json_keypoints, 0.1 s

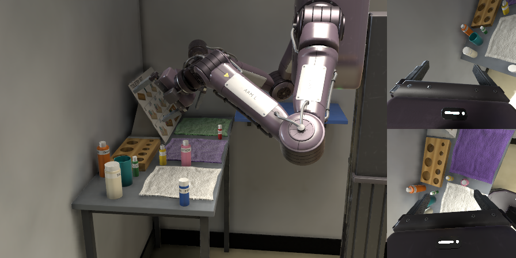R 527 -146 263, 35 -18 -92, -88 -41 -26, 110. L 523 185 350, 81 -23 -54, -58 -27 -76, 110. Base. Camera 113 1352 688, 23 -92 -32, -97 -23 -2
{"right": {"points": [484.6, -125.3, 373.3, 583.9, -119.9, 279.9, 470.1, -173.0, 246.3]}, "left": {"points": [426.1, 212.8, 414.7, 485.4, 167.3, 300.5, 561.4, 202.5, 399.9]}, "base": [0.0, 0.0, 0.000]}

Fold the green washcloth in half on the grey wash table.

{"right": {"points": [484.5, -125.7, 373.2, 583.8, -120.2, 279.8, 470.0, -173.3, 246.1]}, "left": {"points": [428.7, 193.1, 412.2, 491.7, 157.4, 296.6, 564.5, 188.4, 399.7]}}
